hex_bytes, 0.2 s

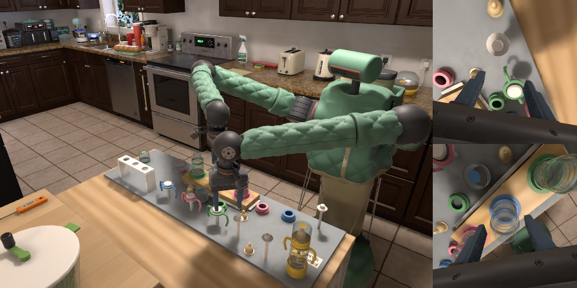R -2 593 1003, 0 100 0, -35 0 94, 62. L 28 608 780, -1 100 0, -98 0 -18, 62. Base. Camera 721, -1 45 89, 100 1 0

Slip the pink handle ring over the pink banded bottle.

89385563B7FF7FB81C6F88008008008008008006E9800800800
